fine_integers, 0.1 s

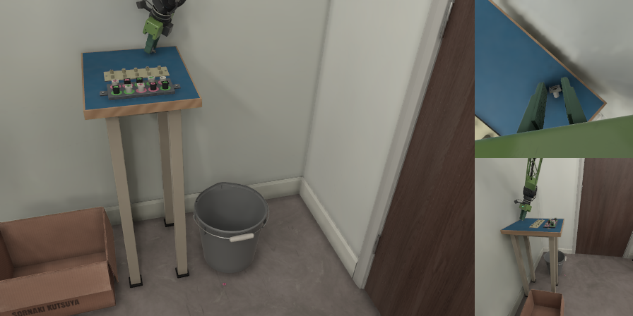R 1095 78 808, 4 42 -91, 98 17 12, 27. Camera -46 -848 1401, 73 37 -58, 47 -88 4
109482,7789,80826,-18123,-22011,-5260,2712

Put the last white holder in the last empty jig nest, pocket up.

109483,7788,80786,-18127,-22006,-5258,1400
